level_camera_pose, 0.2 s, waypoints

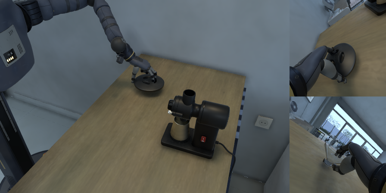R -340 636 232, 61 74 -27, 68 -67 -30, 30, tips 15 25 124, 24 70 125, 6 70 125, -10 41 65, -21 39 59. L 3 669 987, 8 100 -1, -99 8 7, 88, tips 14 8 124, 23 -94 126, 5 -96 126, -10 -42 56, -22 -42 51. Base. Camera 717, 1 61 79, 100 -1 0
R415659308561574473568433470030t500500500i500500500m500500500r500500500l500500500 L501667497508600499401508507088t500500500i500500500m500500500r500500500l500500500 B500500500

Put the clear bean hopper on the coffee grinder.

R415659308561574473568433470033t500498500i500501500r500500501 L501667497508600499401508507073t501479503i501513501m499508500l501500500
